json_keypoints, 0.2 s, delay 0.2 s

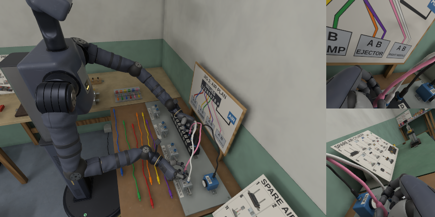R 546 -346 86, 94 -3 -34, -1 -100 7, 1, tips 19 35 106, 19 56 108, 6 45 63, -10 43 56, -22 42 51. L 641 -123 97, -11 -87 -48, -99 13 -1, 0, tips 18 -36 106, 19 -56 108, 7 -45 63, -10 -43 56, -22 -42 51. Base. Camera 304 -762 843, 19 75 -63, 98 -21 4
{"right": {"points": [432.7, -342.4, 126.8, 545.8, -336.1, 85.8, 545.6, -356.7, 87.2], "thumb": [19.3, 34.7, 106.1], "index": [18.9, 55.5, 107.7], "middle": [6.3, 45.2, 63.0], "ring": [-9.9, 43.1, 56.3], "little": [-22.1, 42.0, 51.2]}, "left": {"points": [654.1, -19.0, 154.8, 630.7, -122.0, 96.9, 650.5, -124.6, 97.1], "thumb": [18.4, -35.5, 105.7], "index": [18.5, -55.8, 108.4], "middle": [6.7, -45.0, 63.0], "ring": [-10.0, -43.2, 56.1], "little": [-22.2, -42.2, 50.8]}, "base": [0.0, 0.0, 0.000]}

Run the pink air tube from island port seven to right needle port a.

{"right": {"points": [434.9, -336.7, 117.6, 546.8, -333.5, 73.2, 546.6, -353.3, 75.9], "thumb": [19.7, 53.1, 96.2], "index": [23.1, 37.0, 93.8], "middle": [6.3, 44.7, 63.7], "ring": [-9.9, 42.8, 56.9], "little": [-21.8, 41.9, 51.4]}, "left": {"points": [650.3, -18.4, 144.3, 628.4, -120.3, 83.8, 648.2, -122.9, 84.4], "thumb": [21.5, -53.8, 95.7], "index": [23.5, -36.8, 93.4], "middle": [6.7, -45.1, 62.9], "ring": [-10.2, -43.0, 56.0], "little": [-21.6, -42.4, 51.4]}}
